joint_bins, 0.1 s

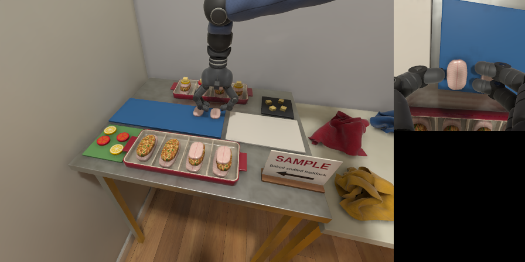R joints 123 26 -118 106 -71 25 87, 741 -102 55, -1 0 -100, 20 98 0, 44, tips 0 -34 158, 15 32 160, -15 32 160. Torso joints 531. Base. Head -2 41. Camera 140 -8 474, 75 -3 -67, -4 -100 0

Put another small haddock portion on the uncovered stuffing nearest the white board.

127 127 126 126 129 128 126 73 128 128 128 128 128 128 128 128 128 127 128 128 128 128 128
